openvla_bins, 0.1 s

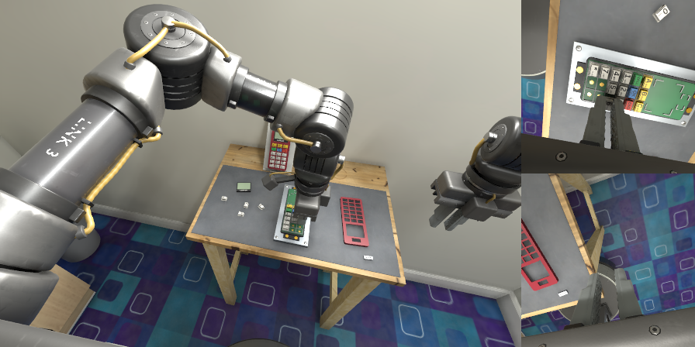R 379 102 492, 0 68 73, 96 22 -20, 18. L 101 106 576, 0 68 73, 22 -71 66, 8. Base. Camera 541, 0 -68 -73

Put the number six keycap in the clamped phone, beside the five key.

128 128 128 128 128 128 42 128 129 129 128 128 128 13 128 128 128
